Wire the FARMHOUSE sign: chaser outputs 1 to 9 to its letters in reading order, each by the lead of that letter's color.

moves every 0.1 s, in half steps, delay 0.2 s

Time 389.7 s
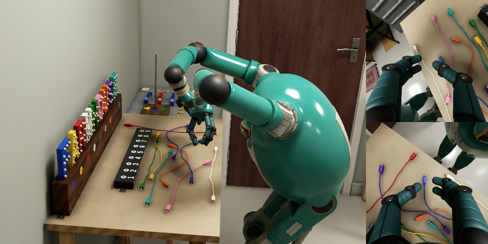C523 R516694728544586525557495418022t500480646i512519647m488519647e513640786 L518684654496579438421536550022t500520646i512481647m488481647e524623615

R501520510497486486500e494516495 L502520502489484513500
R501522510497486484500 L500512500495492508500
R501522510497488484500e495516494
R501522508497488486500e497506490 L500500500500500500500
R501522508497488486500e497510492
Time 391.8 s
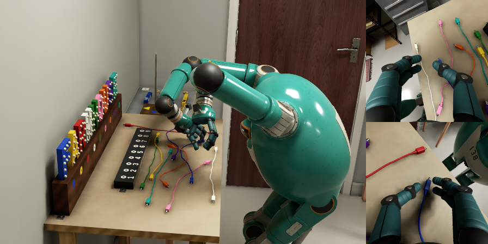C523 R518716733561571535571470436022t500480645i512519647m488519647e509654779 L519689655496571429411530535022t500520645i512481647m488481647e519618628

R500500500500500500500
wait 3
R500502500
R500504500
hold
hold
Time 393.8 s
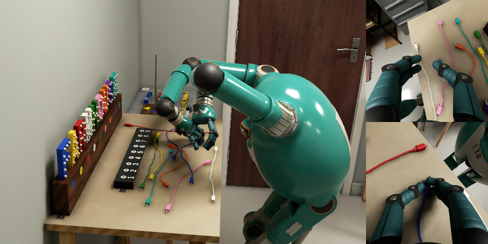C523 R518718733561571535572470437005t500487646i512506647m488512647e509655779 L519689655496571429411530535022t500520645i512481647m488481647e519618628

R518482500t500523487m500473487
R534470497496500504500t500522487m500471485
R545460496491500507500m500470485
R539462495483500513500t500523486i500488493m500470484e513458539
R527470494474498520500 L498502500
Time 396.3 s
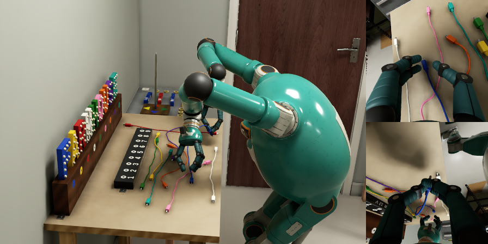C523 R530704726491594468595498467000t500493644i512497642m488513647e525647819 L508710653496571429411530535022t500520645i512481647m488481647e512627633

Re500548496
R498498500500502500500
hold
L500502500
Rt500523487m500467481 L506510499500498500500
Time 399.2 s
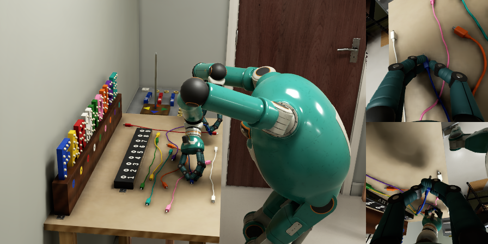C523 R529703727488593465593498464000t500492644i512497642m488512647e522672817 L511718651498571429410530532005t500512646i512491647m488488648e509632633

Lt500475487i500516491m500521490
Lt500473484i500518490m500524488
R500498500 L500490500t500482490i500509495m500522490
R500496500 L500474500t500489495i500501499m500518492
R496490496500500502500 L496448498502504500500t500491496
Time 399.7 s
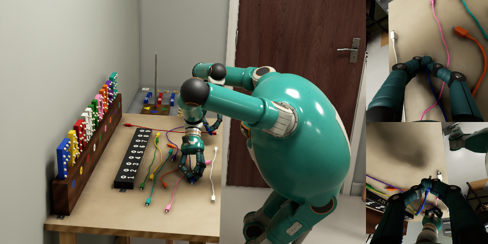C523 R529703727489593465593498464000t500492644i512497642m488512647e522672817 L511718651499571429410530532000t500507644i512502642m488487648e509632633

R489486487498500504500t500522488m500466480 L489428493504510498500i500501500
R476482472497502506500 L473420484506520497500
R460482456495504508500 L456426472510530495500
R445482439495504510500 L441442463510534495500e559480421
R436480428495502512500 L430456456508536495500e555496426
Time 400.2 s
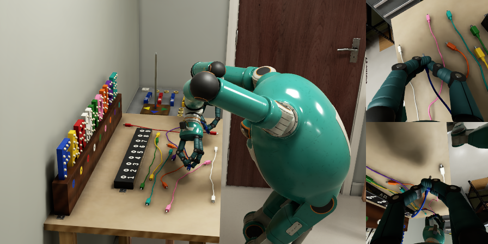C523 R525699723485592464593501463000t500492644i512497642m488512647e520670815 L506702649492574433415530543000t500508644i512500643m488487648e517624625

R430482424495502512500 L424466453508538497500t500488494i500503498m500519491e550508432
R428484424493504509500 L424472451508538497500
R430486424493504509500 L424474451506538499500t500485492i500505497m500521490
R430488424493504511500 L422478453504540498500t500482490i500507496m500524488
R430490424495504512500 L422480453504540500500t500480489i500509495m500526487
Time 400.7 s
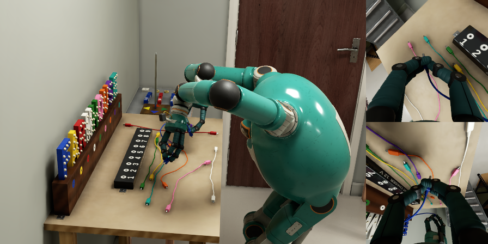C523 R507695703477589460592506461000t500492644i512496642m488512647e513668799 L487692637475580446435528571000t500508644i512501642m488487648e531624605

R430492424495504512500 L424482451504538500500t500477487i500511494m500528485
R428494424493502511500 L424482451504538500500t500475485i500513493m500531483
R428496424493502509500 L424484453502540502500i500512493
R428498424493504509500 L422488453502540504500
R430500424493504511500m500466479 L422490451499540506500
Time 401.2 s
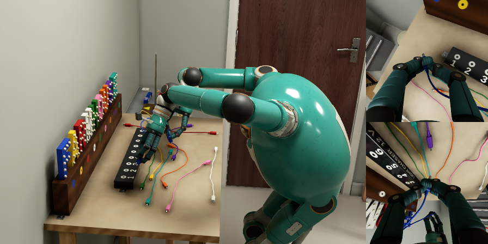C523 R488692683467584457590513458000t500492644i512496642m488512647e509667781 L465687625459583462464524590000t500507644i512503641m488487648e540630594

R430502422493504511500 L422494451499538506500e511508491
R428502422493504511500 L422494453499538506500
R428506424493504511500 L422498453497538508500
R430508426493502511500 L424504453497540510500
R438516432493502511500 L431520460497540510500m500532482
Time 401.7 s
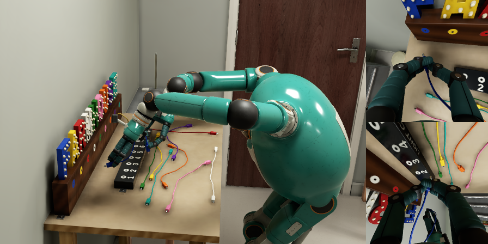C523 R469693662459578454587519454000t500492644i512496642m488512647e509666762 L444685613444581479497523597000t500507644i512503641m488487648e543633591

R445522441493504511500 L440536469497538510500
R456534454493504511500 L454552480495536512500
R467540467493504509500 L469558491495536514500
R478534480493502507500 L484548497497530512500
R489524489495502506500 L494530499497520510500t500478487i500510494m500531483
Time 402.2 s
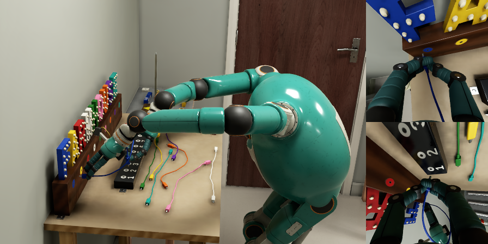C523 R454699646450572451584524451000t500492644i512496642m488512647e515667743 L427693604433574498527527592000t500507644i512503641m488487648e540638591

R496512498 L498514500497510506500t500483491i500506497m500526486
Lt500489495i500501499m500522489
Lt500492497i500500501m500520491
hold
Lt500490496i500501500
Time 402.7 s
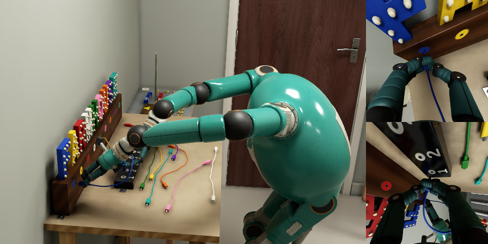C523 R452703644448569450582526449000t500492644i512496641m488512647e516671740 L426698604429570506537531588000t500508644i512502642m488487648e540642590

hold
L500500502
hold
L502500502
Rm500465478
L500500500
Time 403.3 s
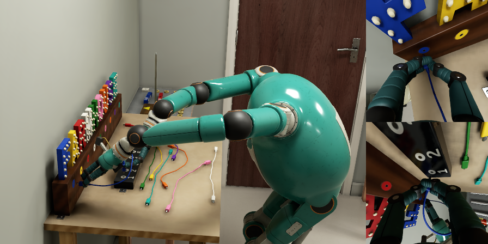C523 R452703644448569450582525449000t500492644i512496641m488512647e516671740 L426698604429570506537530588000t500509645i512502643m488488647e540642590

hold
L498500504
L493498507500500498500
L491500507
L492504503
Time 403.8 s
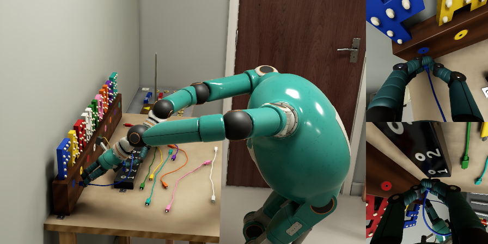C523 R452703644448569450582525449000t500492644i512496641m488512647e516671740 L426698605429570506537530588000t500509645i512502643m488488647e540642590

L492506499
L494506499
L494506499
L492502501
L488500501
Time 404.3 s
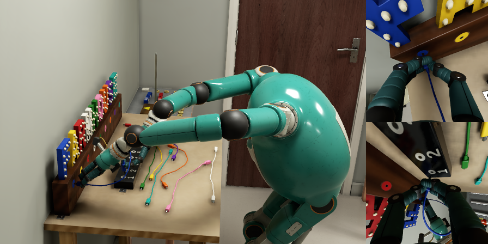C523 R452703644448569450582525449000t500492644i512496641m488512647e516671740 L424699605430571506538530588000t500509645i512502643m488488647e537642591

L486498503
L484498503t500486494i500504498m500521490e489494511
Lt500483491i500506496m500523488
Lt500480489i500508495m500526487
Lt500477487i500509494m500528485
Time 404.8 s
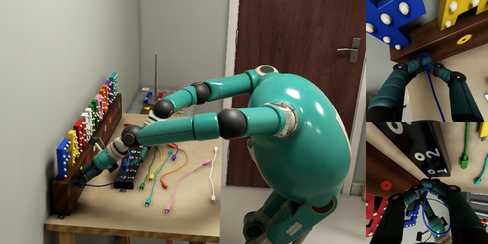C523 R452703644448569450582526449000t500492644i512496641m488512647e516671740 L422699605430571506537530588000t500509645i512502643m488488647e535642593

Lt500475485i500511493m500530483
Lt500474484i500511493m500531482
L484502503
L478502504t500475485
Rt500522489m500465477 L480504504
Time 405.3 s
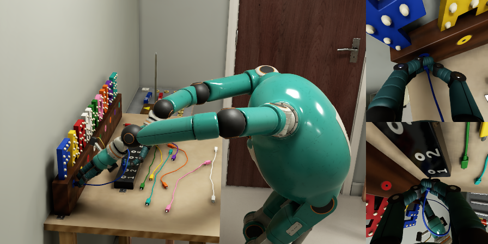C523 R452703644448569450582526449000t500492644i512496641m488512647e516671740 L421699605430571506537530588000t500508644i512504641m488488647e535641593

L482502504500500502500t500472482m500527486
L482500502
L482498502
Rt500524487 L484498503
L488500501
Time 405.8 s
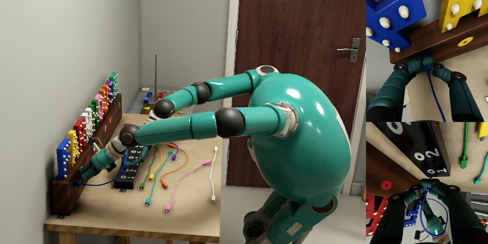C523 R453703644448569450582526449000t500491645i512495641m488511646e516671740 L420700606430572505537530588000t500508644i512505641m488488647e533642595

L498498500
R496502500 L506498501
L506498501
hold
Lt500478487i500506496m500525488
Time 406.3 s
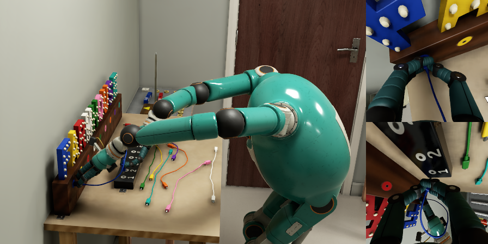C523 R452703644448569450582525449000t500491645i512495641m488511646e516671740 L421700606430571506537530588000t500507644i512505641m488487647e534642593

hold
L500498500t500475484i500509494m500528486
L492500501t500473483i500511494m500530485
L484500503
Rm500467479 L482502502t500476485i500508495m500527486
L480502502t500473483i500510494m500529485
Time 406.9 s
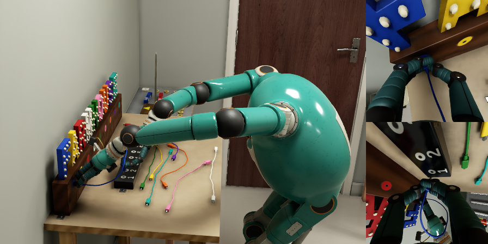C523 R452703644448569450582526449000t500491645i512495641m488511646e516671740 L421700606430571505537530588000t500507644i512504641m488488647e534642594

L482500500500500502500m500528486
L484498501
hold
L486500501
hold
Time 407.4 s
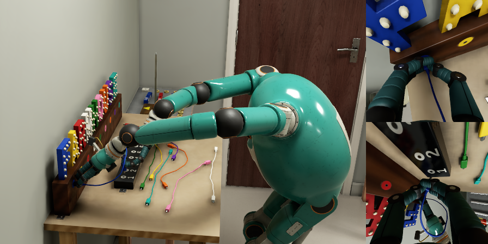C523 R453703644448569450582526449000t500491645i512495641m488511646e516671740 L420700606430572505537530588000t500508644i512505641m488488647e533642594

hold
L496500502
L504500500
L504502500
hold
Lt500478487i500506496m500526488
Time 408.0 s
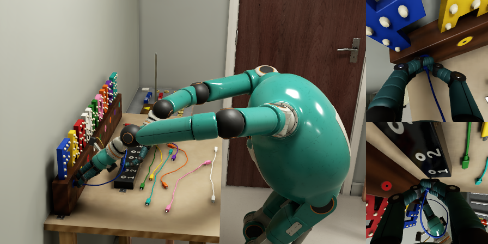C523 R452703644448569450582525449000t500491645i512495641m488511646e516671740 L421700606430571505537530588000t500507644i512505641m488487648e534642594

Lt500484492i500502499m500521491
Lt500489495i500498501m500517493
hold
Lt500494497i500501500m500509497
L500500500t500499499m500501500
Lt500501500i500500499m500499500
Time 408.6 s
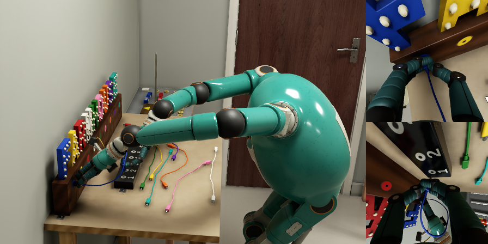C523 R452703644448569450582525449000t500491645i512495641m488511646e516671740 L421700606429571505537530588000t500508645i512503642m488487648e535642593

Lt500502500i500498500m500498500
Lt500503499i500496500m500497499
L500498498t500508500i500486502m500493499
Lt500508501i500483504m500493499
Lt500507501i500484504m500497499
Li500490503m500501499
Li500494502
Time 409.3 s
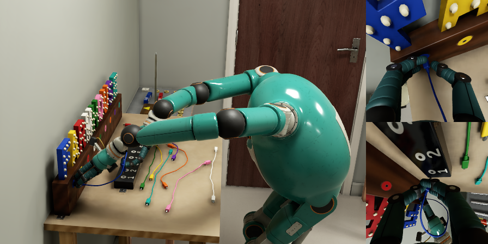C523 R452703644448569450582525449000t500491645i512495641m488511646e516671740 L421699605430571505537530588015t500517645i512490644m488479647e535642593

hold
R502504500506500505500 L500494498i500497501
R506510499515500509500 L504484498
R506512497517500510500 L510464499i500497501
R502512496 L518444500
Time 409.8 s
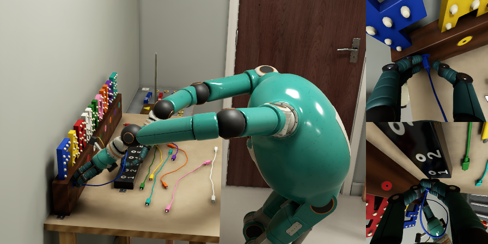C523 R452704644446569452582529450000t500491645i512495641m488511646e516670740 L421699605430571505537530588021t500520645i512483646m488481646e535642593

R496508496504500502500 L522430498i500499500
R495506494t500525486m500467480 L526422500i500501500
R496506496 L534430507i500501500
R500508500 L543444518
R502512502 L552462527
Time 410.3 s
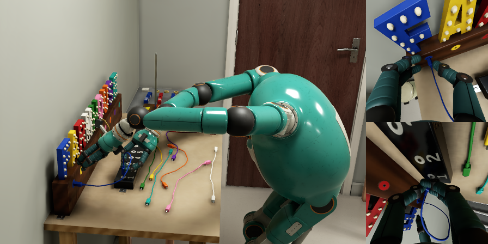C523 R452706643444570457580535452000t500491645i512495641m488511646e518670735 L427682605429571505537531588022t500520645i512481647m488481646e541639590

R500516502 L557480535
R500518500 L549492532
R500514500 L534498523
L517500512
R498510500500500498500
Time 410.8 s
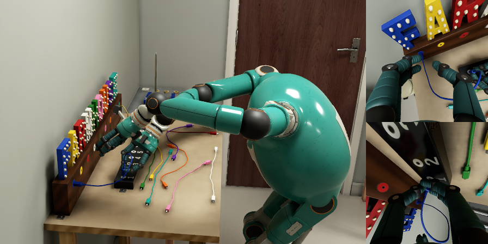C523 R453708643443570457580536452000t500491645i512495641m488511646e518671736 L441674613429571505537531588022t500520645i512481647m488481646e551638585

L500500500
hold
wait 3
L496502498
hold
hold
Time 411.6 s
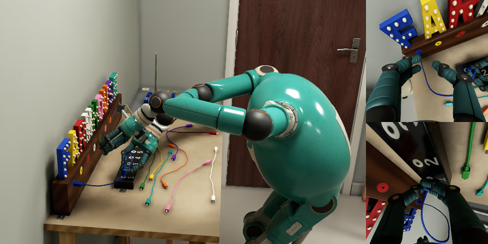C523 R452708643443570456580535452000t500491645i512495641m488511646e518671736 L442674614430571505537531588022t500520645i512481647m488481646e553639584

hold
R498518500
R496524500
R496526500
R496522500
R498524502
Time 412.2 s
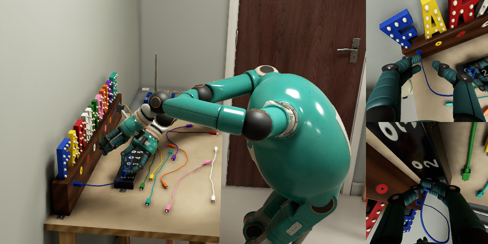C523 R452709643443570456580535452000t500491645i512495641m488511646e518672736 L442674614430571505537531588022t500520645i512481647m488481646e553639585

R500522504t500529481m500474488
R500520502
R500516502
R500506500
R502496500
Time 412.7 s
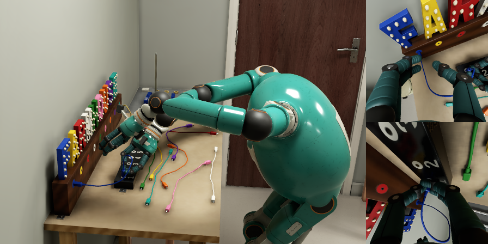C523 R452709643443569456580535452000t500492645i512495641m488511647e518672736 L442675614430571505537531588022t500520645i512481647m488481646e553639585

R502496500m500472486
L500500500
hold
hold
Rt500521488i500492496m500477490
R500500500t500508496i500497498m500492497
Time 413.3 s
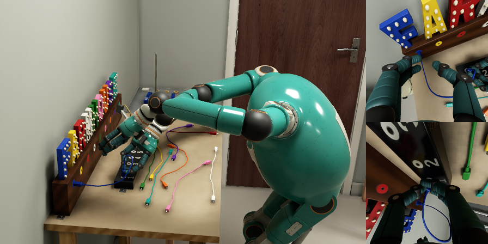C523 R452709643444570457581535452000t500492644i512495641m488512647e518671736 L442675613430571505537530588022t500520645i512481647m488481646e553639585

Rt500499500i500501500m500501500
Rt500498500i500502500m500502500
R502500500t500497500i500503500m500503500
R504500500t500496499i500504500m500503499
Rt500492500i500516503m500507499
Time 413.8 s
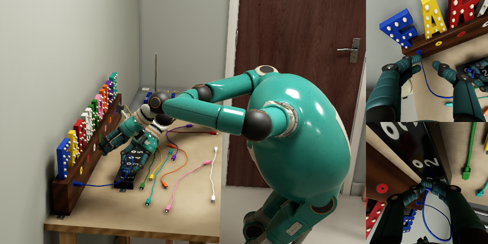C523 R452709643444570457581535452000t500489645i512497641m488515648e518671736 L442675613430571505537530588022t500520645i512481647m488481646e553639585

Ri500518504m500504499
R500502500t500495501i500516504m500502500
Rt500497501
Ri500505502
Ri500504501
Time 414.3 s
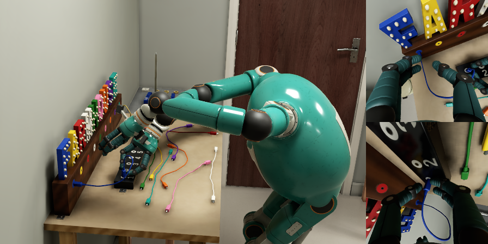C523 R453709643444570457581535452019t500481645i512515645m488520647e518671736 L442675613430571505537530588022t500520645i512481647m488481646e553639585

R502498500e498492504 L502496502500496498500
R504494502i500505502 L505490508502488496500e493488507
R509484509i500505502 L512480521503478494500
R519470516i500501501 L519466534503470490500
R528458525i500499500 L528464545503464488500
R533448535 L535464555503462490500
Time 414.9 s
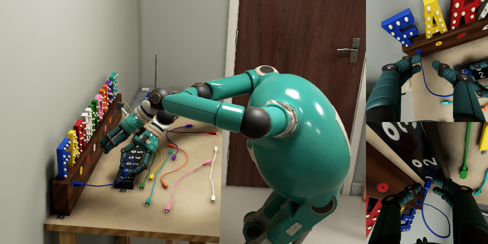C523 R454707644444570457581535452022t500480646i512520647m488519647e517670738 L443672615431573500530529591022t500520645i512481647m488481646e552637586

R536448549i500499499 L539474562503460492500
R537454563 L540488566503460494500
R531466581 L540506566501460494500
R528478595 L541522564501462494500
R525486605 L539536562500462496500
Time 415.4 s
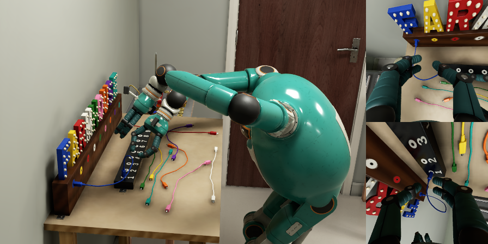C523 R463694655443570456580535452022t500480646i512519647m488519647e511665753 L453665629441578479499525597022t500520645i512481647m488481646e544629593

R523490608 L535548557500460498500
R523492610e504498611 L532560553498460498500
R522492612 L530568549498460500500e441500559
R524492613 L530572547498460502500e442502563
R524494613 L528578545496460502500e444504571
